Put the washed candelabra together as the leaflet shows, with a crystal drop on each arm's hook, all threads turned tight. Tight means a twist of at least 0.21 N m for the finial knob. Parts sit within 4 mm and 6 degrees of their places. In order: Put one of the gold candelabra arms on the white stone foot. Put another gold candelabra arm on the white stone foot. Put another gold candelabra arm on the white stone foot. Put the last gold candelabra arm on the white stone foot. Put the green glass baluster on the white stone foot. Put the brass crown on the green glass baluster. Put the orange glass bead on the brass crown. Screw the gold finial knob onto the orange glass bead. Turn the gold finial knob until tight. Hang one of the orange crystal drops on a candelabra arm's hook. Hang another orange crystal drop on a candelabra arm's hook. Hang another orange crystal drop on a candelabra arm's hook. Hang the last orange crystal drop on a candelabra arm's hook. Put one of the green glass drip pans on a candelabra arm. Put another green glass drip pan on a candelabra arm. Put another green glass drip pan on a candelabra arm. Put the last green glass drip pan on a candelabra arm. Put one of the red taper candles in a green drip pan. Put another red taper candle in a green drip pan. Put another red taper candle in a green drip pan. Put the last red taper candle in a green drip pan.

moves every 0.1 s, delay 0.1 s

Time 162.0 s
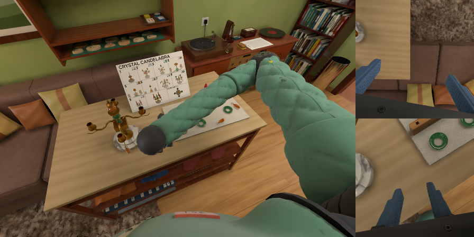C551 R483638336506586550600498492040e575572370 L320537322500600500401500484110e301504194 E491550

R550511529501519497500e600490469
R551511531502519497500e600489465
R551512531503518497500e594490461
R551513531503518497500e590488459
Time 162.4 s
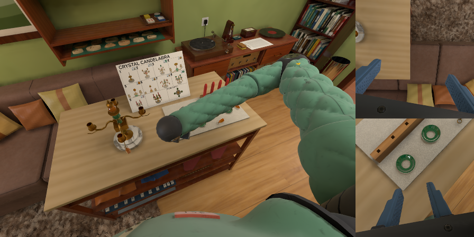C551 R502642347520585548595495469040e592571366 L319536322500600500401500484110e301504194 E491550

R549513530504518497500e584489458
R549513530505518497500e579491456
R548514530505518497500e573492456
R549515531506518497500e569494455
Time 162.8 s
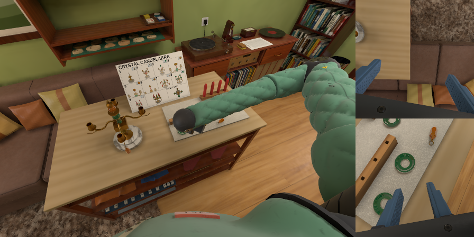C551 R525648362537581546582494443040e614570355 L319537322500600500401500484110e300504194 E491550

R548517530507517497500e563496456
R546517528507516496500e555495460
R543519528507515496500e549496463
R537519525507512497500e544498465
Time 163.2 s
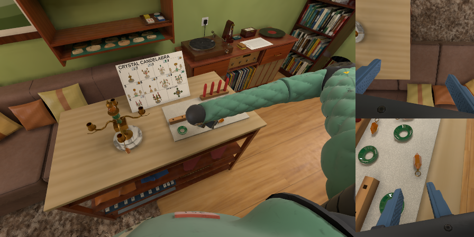C551 R543654373550575543568497427040e624570348 L319536322500600500401500484110e300504194 E491550

R527517518505508499500e539498468
R517514512502504499500
R507509506
hold
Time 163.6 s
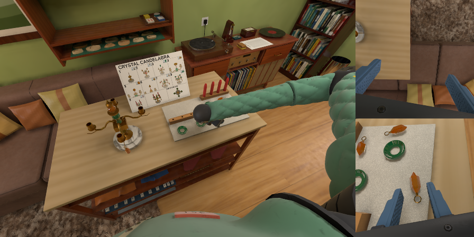C551 R554660380556572542560500420040e629571344 L319536322500600500401500484110e300504194 E491550

hold
R498501499
hold
hold
hold
